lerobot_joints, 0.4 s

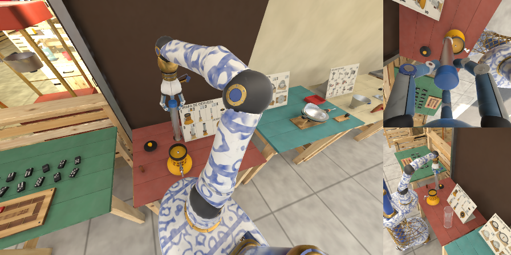R joints 80 23 82 91 -23 85 -149, 451 -120 479, 3 0 -100, -89 46 -2, 34, tips 0 -25 145, 21 10 146, -24 11 146. Torso joints 571. Base. Camera 3 104 873, 54 -40 -74, -60 -80 0
{"j1.pos": 79.6, "j2.pos": 22.8, "j3.pos": 82.2, "j4.pos": 91.1, "j5.pos": -22.7, "j6.pos": 84.5, "j7.pos": -149.1, "grip.pos": 24, "thumb_x.pos": 0.0, "thumb_y.pos": -24.8, "thumb_z.pos": 145.2, "index_x.pos": 21.5, "index_y.pos": 9.8, "index_z.pos": 146.4, "middle_x.pos": -23.6, "middle_y.pos": 10.8, "middle_z.pos": 146.3, "t1.pos": 570.6, "forward.pos": 0.0, "left.pos": 0.0, "turn_left.pos": 0.0}

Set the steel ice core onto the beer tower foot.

{"j1.pos": 102.2, "j2.pos": 19.8, "j3.pos": 103.3, "j4.pos": 105.7, "j5.pos": -19.2, "j6.pos": 78.4, "j7.pos": -153.3, "grip.pos": 13, "thumb_x.pos": 0.0, "thumb_y.pos": -9.8, "thumb_z.pos": 138.3, "index_x.pos": -3.3, "index_y.pos": -1.2, "index_z.pos": 132.5, "middle_x.pos": 1.6, "middle_y.pos": -1.8, "middle_z.pos": 132.4, "t1.pos": 570.8, "forward.pos": 0.0, "left.pos": 0.0, "turn_left.pos": 0.0}
